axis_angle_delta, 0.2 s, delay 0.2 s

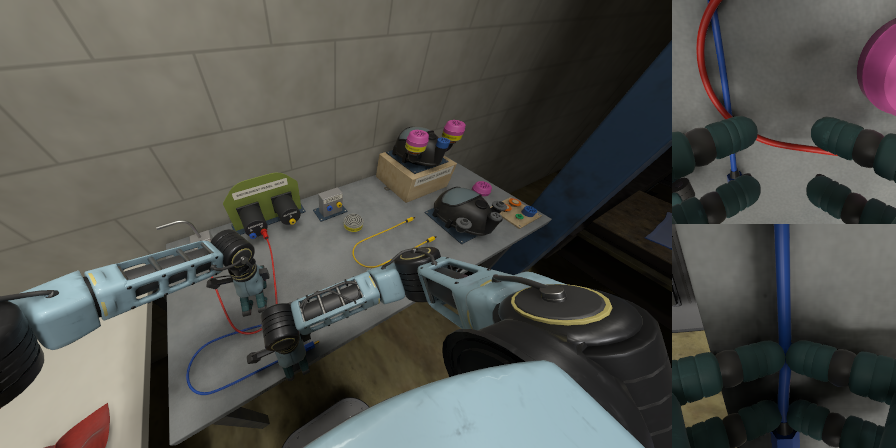R 315 -14 -8, 0 0 -100, 100 -8 0, 0, tips 19 -7 109, 19 9 109, -19 9 108, -19 -9 108. L 476 18 73, 0 0 -100, 97 -24 0, 25, tips 19 21 109, 19 -21 109, -19 -21 109, -19 20 109. Base. Camera 124 -38 672, 60 -33 -73, -47 -88 0

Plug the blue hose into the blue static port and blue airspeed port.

right position: -0.4 0.0 1.7; rotation: -0.81 0.58 0.08 0.4; thumb: 0.0 1.6 -1.6; index: 0.0 -2.3 -2.5; middle: 0.0 -2.3 -2.5; ring: 0.0 2.3 -2.5
left position: 0.0 0.0 0.0; gripper: 2.5; thumb: 0.0 0.0 0.0; index: 0.0 -0.1 0.0; middle: 0.0 -0.1 0.0; ring: 0.0 0.1 0.0
base: 0.0 0.0 0.0
